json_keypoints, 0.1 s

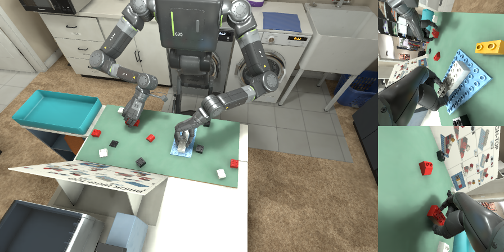R 424 -221 31, -2 -49 -87, 100 -3 0, 26, tips 15 19 125, 15 75 126, 6 43 74, -10 40 66, -22 39 60. L 515 55 43, 57 -3 -82, 2 100 -1, 15, tips 15 -26 124, 15 -67 125, 6 -45 62, -10 -43 56, -22 -42 51. Base. Camera 930 170 781, -57 -11 -81, -18 98 -1
{"right": {"points": [425.7, -162.5, 136.3, 400.9, -220.0, 31.4, 446.5, -221.5, 31.4], "thumb": [14.8, 18.8, 124.8], "index": [15.5, 75.4, 125.6], "middle": [6.1, 43.3, 74.0], "ring": [-9.9, 40.3, 66.2], "little": [-21.6, 39.3, 59.8]}, "left": {"points": [446.4, 58.6, 141.4, 515.4, 72.9, 42.8, 514.6, 38.0, 43.3], "thumb": [15.2, -26.4, 124.3], "index": [15.1, -67.4, 125.2], "middle": [6.5, -45.4, 62.4], "ring": [-10.1, -42.6, 55.8], "little": [-21.9, -42.0, 50.8]}, "base": [0.0, 0.0, 0.000]}

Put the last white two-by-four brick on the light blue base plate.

{"right": {"points": [425.2, -162.5, 135.5, 399.7, -219.9, 30.6, 446.7, -221.4, 30.5], "thumb": [14.8, 17.6, 125.0], "index": [15.3, 76.0, 125.7], "middle": [6.1, 43.3, 74.3], "ring": [-9.9, 40.3, 65.5], "little": [-21.4, 39.3, 60.1]}, "left": {"points": [446.0, 58.5, 139.6, 514.9, 65.3, 41.1, 514.5, 45.3, 41.4], "thumb": [16.2, -42.8, 120.3], "index": [17.3, -51.7, 121.4], "middle": [6.5, -45.4, 62.3], "ring": [-10.2, -42.8, 55.7], "little": [-21.5, -42.0, 50.7]}}
